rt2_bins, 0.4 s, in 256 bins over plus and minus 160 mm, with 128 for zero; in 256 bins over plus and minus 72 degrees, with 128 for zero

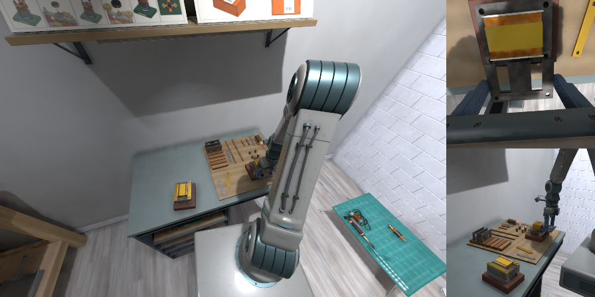R 395 -161 90, 0 0 -100, 13 -99 0, 96. Base. Camera 2 137 748, 67 -11 -73, -17 -99 0

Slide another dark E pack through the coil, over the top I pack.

0 132 129 124 128 128 128 37 128 128 128
